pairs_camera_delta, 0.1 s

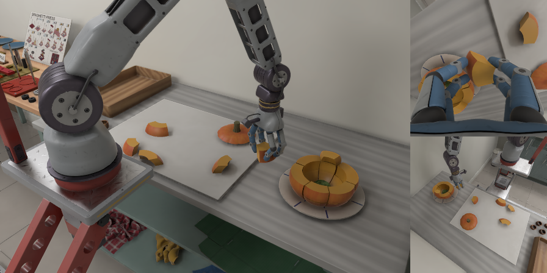R 187 44 1059, 3 85 53, -52 -44 73, 34, tips 19 -25 146, 18 24 146, -18 24 145, -18 -25 146. Base. Camera 751, -2 -84 -54

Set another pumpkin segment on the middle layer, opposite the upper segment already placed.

position x=+23 y=+7 z=-15 rotation rx=-0.3 ry=+8.3 rz=+5.2 grip=-15 thumb thumb_x=+0 thumb_y=+13 thumb_z=-4 index index_x=+0 index_y=-17 index_z=-5 middle middle_x=+0 middle_y=-17 middle_z=-5 ring ring_x=+0 ring_y=+19 ring_z=-7 | base forward=+0 left=+0 turn_left=+0.0
